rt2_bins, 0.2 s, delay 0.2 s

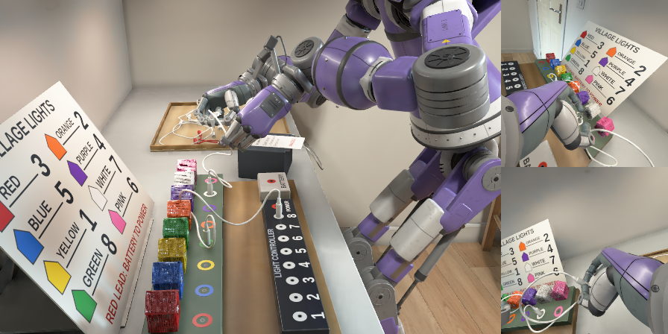R 503 107 123, 20 79 -57, 97 -24 0, 0, tips 17 37 105, 19 56 108, 6 45 63, -11 43 56. L 472 247 147, 60 -40 -69, -39 -90 18, 13, tips 18 -27 106, 17 -67 108, 6 -44 74, -10 -40 66. Base. Camera 463 1116 465, -4 -92 -40, -100 5 -1

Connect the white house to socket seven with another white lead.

0 128 128 128 128 128 128 255 128 128 128 128 128 128 128 128 128 128 128 128 134 95 133 98 134 117 219 128 128 128 128 128 128 128 128 128 128 128 128 128 128 128
